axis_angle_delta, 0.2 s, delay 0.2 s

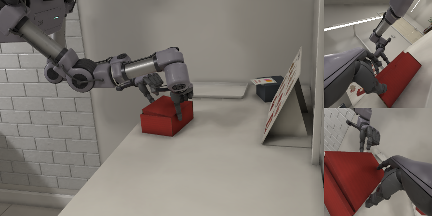R 551 -14 75, 1 28 -96, -17 95 28, 64, tips 15 -7 125, 25 100 126, 5 43 74, -11 40 66, -27 38 59. L 443 70 88, 61 -48 -63, -40 49 -77, 38, tips 15 -10 124, 24 -83 126, 5 -43 74, -11 -40 66, -27 -38 60. Base. Camera 852 -1404 588, -24 91 -34, 97 23 -8

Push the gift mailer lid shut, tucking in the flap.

right position: -0.1 0.0 -0.2; rotation: -0.99 -0.17 0.00 2.0; gripper: 6.2; thumb: 0.1 0.0 0.0; index: 0.0 -0.2 0.0; middle: 0.0 0.0 0.0; ring: 0.0 0.0 0.0; little: 0.0 0.0 0.0
left position: 0.6 -0.3 -2.2; rotation: -0.12 0.90 0.43 0.4; gripper: 3.8; thumb: 0.0 -0.1 0.0; index: 0.0 0.0 0.0; middle: 0.0 0.0 0.0; ring: 0.0 0.0 0.1; little: 0.0 0.0 0.0
base: 0.0 0.0 0.0
